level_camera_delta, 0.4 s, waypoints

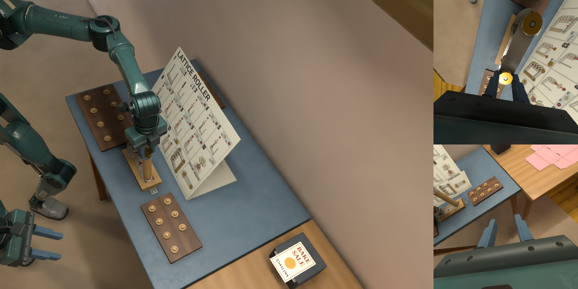R -259 914 328, 70 71 9, 13 0 -99, 39. L -80 958 647, 0 100 0, 77 0 64, 26. Base. Camera 1131, 11 81 58, 99 -13 0

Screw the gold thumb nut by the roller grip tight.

R500500500 L500500500500450500512 B500500500
